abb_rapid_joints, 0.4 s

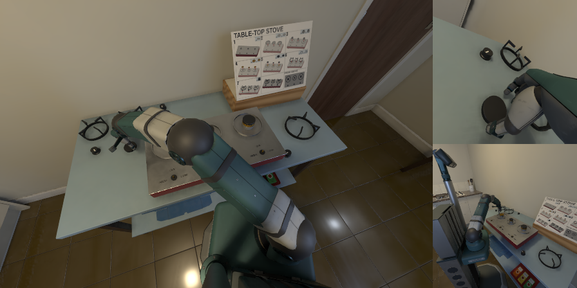R joints -65 51 70 22 0, 349 664 32, 0 0 -100, 42 91 0, 45, tips 15 6 124, 15 88 125, 6 44 74. Torso joints 479. Base. Camera 9 183 658, 54 8 -84, 14 -99 0
MoveAbsJ [-65.3,50.5,70.3,22.0,-0.1], vmax, fine, tool0;
g_MoveTo 44.9;
Set_thumb [14.9,5.9,124.4];
Set_index [15.2,88.0,125.5];
Set_middle [6.4,43.6,74.1];
Set_torso [479.3];
Set_base [0.0,0.0,0.0];

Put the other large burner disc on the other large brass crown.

MoveAbsJ [-65.2,51.2,70.8,20.5,-0.1], vmax, fine, tool0;
g_MoveTo 44.7;
Set_thumb [15.0,5.6,124.4];
Set_index [15.3,87.3,125.4];
Set_middle [6.5,43.1,74.0];
Set_base [0.1,0.0,0.0];
